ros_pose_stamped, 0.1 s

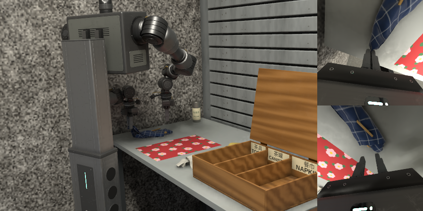R 499 -3 106, 1 0 -100, 85 53 1, 30. L 323 141 81, -2 1 -100, -23 -97 -1, 2. Base. Camera -1255 -1229 639, 79 58 -21, 58 -81 -6
right_pose: {position: {x: 0.4993, y: -0.0028, z: 0.1057}, orientation: {x: 0.483, y: 0.875, z: 0.002, w: 0.005}}
right_gripper: {position: 0.0299}
left_pose: {position: {x: 0.3228, y: 0.1411, z: 0.0812}, orientation: {x: -0.993, y: 0.117, z: 0.009, w: 0.005}}
left_gripper: {position: 0.0021}
base: {forward: 0.0000, left: 0.0000, turn_left: 0.000}

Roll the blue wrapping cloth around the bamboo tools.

right_pose: {position: {x: 0.4900, y: -0.0020, z: 0.0985}, orientation: {x: 0.540, y: 0.842, z: 0.008, w: -0.001}}
left_pose: {position: {x: 0.3227, y: 0.1410, z: 0.0813}, orientation: {x: -0.993, y: 0.117, z: 0.009, w: 0.005}}
left_gripper: {position: 0.0000}
base: {forward: -0.0001, left: 0.0000, turn_left: 0.000}
